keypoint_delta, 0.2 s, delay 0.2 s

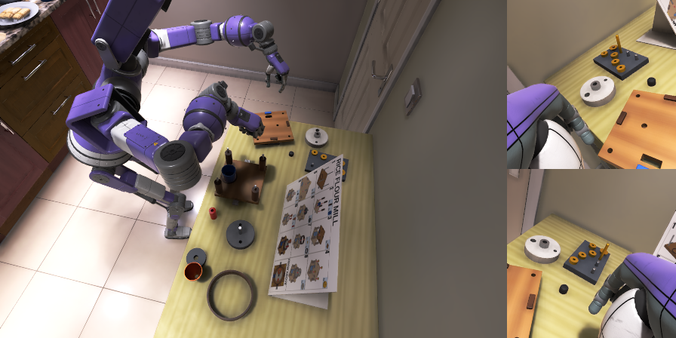R 4 765 670, 8 98 17, 97 -4 -24, 27, tips 15 17 125, 15 76 125, 6 43 74, -10 40 66. L 102 784 943, -13 98 -18, -85 -2 53, 28, tips 15 -17 124, 15 -76 125, 6 -44 75, -10 -40 66. Base. Camera 1786, 1 83 55, 100 -1 0

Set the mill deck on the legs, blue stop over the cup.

R500561532516494527514496497t500499500m500500500r500500500 L557556484496496489485495488t501501500i500500500m500500500r500500500 B500500500
